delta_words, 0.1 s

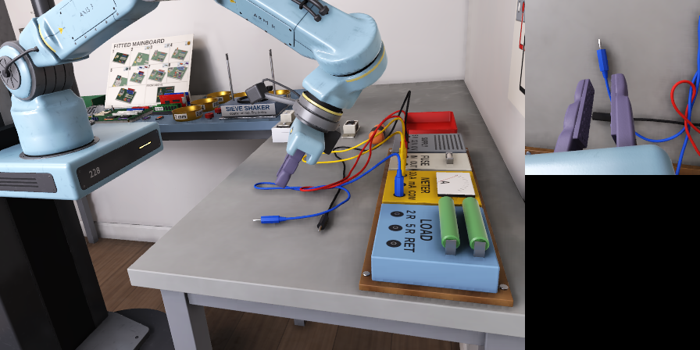R 7 220 584, -53 84 7, 11 -1 99, 19. Base. Camera 296, -4 35 93, 99 12 0

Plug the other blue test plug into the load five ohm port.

R left 7 down 16 away 2 cw 1 tipleft 7
